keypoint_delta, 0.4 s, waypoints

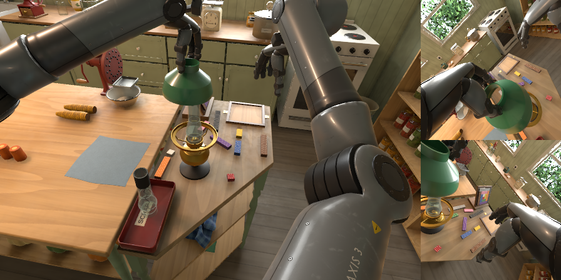R 175 298 603, 0 100 1, -31 -1 95, 85, tips 17 -4 124, 28 97 125, 6 98 124, -17 98 121. L -50 249 603, 0 100 -1, -37 -1 -93, 51, tips 17 -8 124, 26 -76 125, 6 -75 125, -14 -68 121. Camera 663, 2 65 76, 100 -4 0

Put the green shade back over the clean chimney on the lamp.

R500500500498500504501500496t500500500i500500500m500500500r500500499 L518577500506500513495500486t503471496i499518496m500511497r500500500
